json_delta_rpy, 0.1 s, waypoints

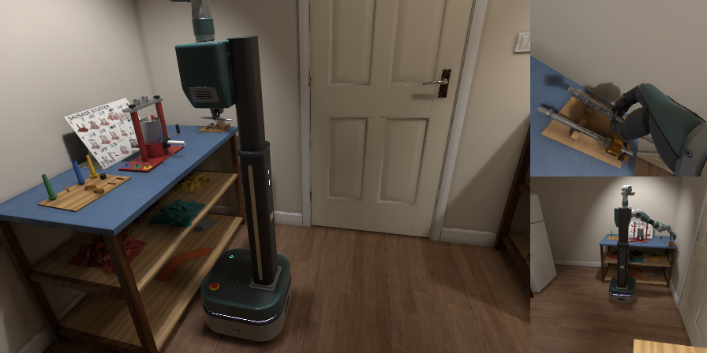R 402 -721 836, 7 -1 -100, -2 -100 1, 10, tips 15 34 124, 23 58 126, 7 59 125, -10 42 56, -22 42 51. Base. Camera -496 1119 1349, 28 -86 -43, -96 -27 -7

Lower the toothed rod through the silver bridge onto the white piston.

{"arm": {"position": {"x": 19.2, "y": 78.3, "z": 50.0}, "rotation": {"roll": -2.0, "pitch": -14.1, "yaw": -1.5}, "grip": 0.00, "thumb": {"thumb_x": 2.4, "thumb_y": 22.7, "thumb_z": -9.3}, "index": {"index_x": -2.1, "index_y": -13.0, "index_z": -4.8}, "middle": {"middle_x": -1.0, "middle_y": -11.1, "middle_z": -5.1}, "ring": {"ring_x": -0.5, "ring_y": -0.5, "ring_z": 0.6}, "little": {"little_x": 0.3, "little_y": 0.0, "little_z": -0.1}}, "base": {"forward": 0.0, "left": 0.1, "turn_left": -0.1}}
